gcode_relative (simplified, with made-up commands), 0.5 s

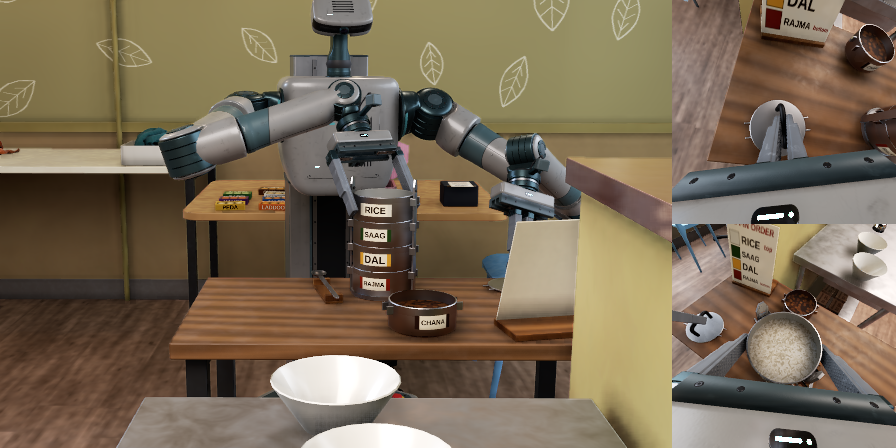R 635 -9 176, 63 20 -75, 30 -95 0, 128. L 647 268 45, 49 -22 -85, 11 -95 31, 9. Base. Camera 2217 -369 464, -97 16 -20, 17 99 0

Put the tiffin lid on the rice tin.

T1 G91 G1 X-54.7 Y-17.0 Z70.4
T2 G91 G1 X-14.9 Y-40.6 Z77.9 A0.3 B-0.3 C-5.6 S0.3
